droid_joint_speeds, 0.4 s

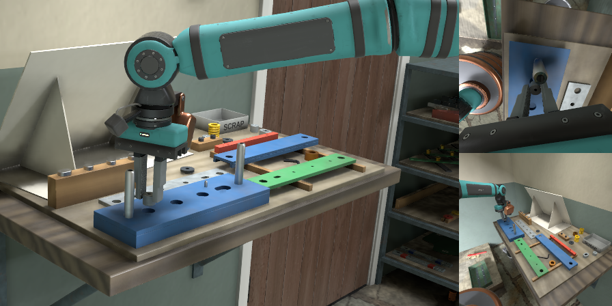R joints -64 3 101 0 77 109, 334 556 74, 0 0 -100, 71 71 0, 21. Base. Camera -734 896 493, 87 -39 -29, -39 -92 7

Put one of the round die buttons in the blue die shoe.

[-0.01, 0.00, 0.04, 0.00, -0.05, 0.01, 1.00, 0.000, 0.000, 0.000]
